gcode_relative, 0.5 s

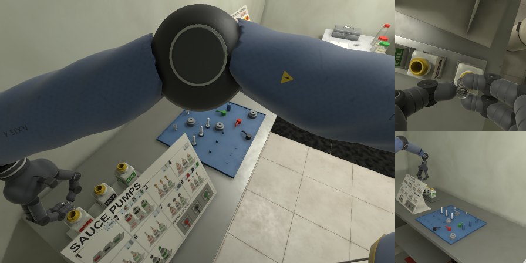R 906 175 181, -20 -6 -98, -23 97 -1, 5, tips 0 -16 159, 15 11 160, -15 12 160. Base. Camera 479 162 729, 35 -58 -74, -85 -52 1

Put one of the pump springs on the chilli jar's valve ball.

G91 G1 X-0.1 Y10.5 Z-12.4 A-0.1 B0.2 C-0.2 S2.2
M100 (base) 0.0 0.1 0.0
